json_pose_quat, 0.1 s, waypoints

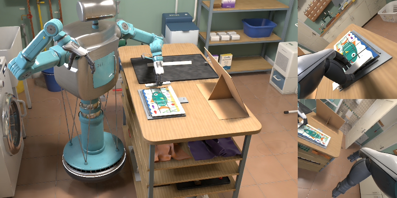R 360 -400 363, 0 0 -100, 92 38 0, 96, tips 15 -12 123, 21 106 124, 4 106 125. L 426 182 53, 0 0 -100, -78 63 0, 20, tips 15 -30 124, 23 -65 125, 6 -65 125. Base. Camera 1395 -1398 1050, -47 72 -52, 83 56 2
{"right": {"position": [0.360, -0.400, 0.363], "rotation": [0.000, 0.555, 0.832, -0.001], "gripper": 0.096, "thumb": [0.015, -0.012, 0.123], "index": [0.021, 0.106, 0.124], "middle": [0.004, 0.106, 0.125]}, "left": {"position": [0.426, 0.182, 0.053], "rotation": [0.002, -0.430, 0.903, 0.000], "gripper": 0.020, "thumb": [0.015, -0.030, 0.124], "index": [0.023, -0.065, 0.125], "middle": [0.006, -0.065, 0.125]}, "base": [0.000, 0.000, 0.000]}

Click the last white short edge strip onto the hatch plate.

{"right": {"position": [0.361, -0.400, 0.362]}, "left": {"position": [0.415, 0.171, 0.046], "rotation": [0.002, -0.390, 0.921, 0.000], "gripper": 0.006, "thumb": [0.016, -0.037, 0.122], "index": [0.023, -0.061, 0.124], "middle": [0.006, -0.060, 0.124]}, "base": [0.001, 0.000, 0.000]}
